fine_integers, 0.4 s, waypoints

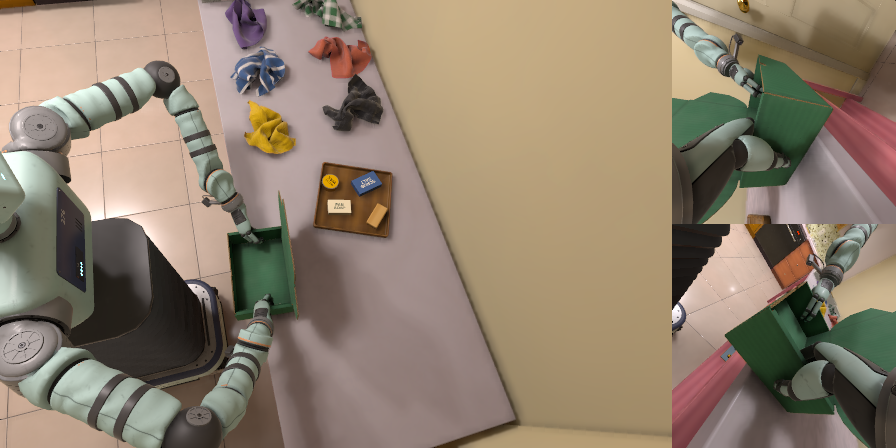R 438 -175 33, 25 -2 -97, 14 99 1, 17, tips 13 43 102, 17 73 106, 4 73 105. L 449 80 26, 48 -7 -88, -7 99 -12, 3, tips 8 -46 102, 17 -60 104, 4 -63 105. Base. Camera 446 -418 1180, 19 37 -91, 96 -25 10
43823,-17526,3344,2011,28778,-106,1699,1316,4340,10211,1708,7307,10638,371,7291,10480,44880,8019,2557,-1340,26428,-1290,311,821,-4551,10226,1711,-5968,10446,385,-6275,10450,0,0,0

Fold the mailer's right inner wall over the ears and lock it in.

43915,-17963,3344,1667,28194,1501,0,1644,6705,8954,1721,5236,10302,342,5811,10234,44862,7963,2144,-1216,26456,-1197,0,1724,-7525,8333,1719,-4239,9890,399,-5381,10216,-1,-22,-1
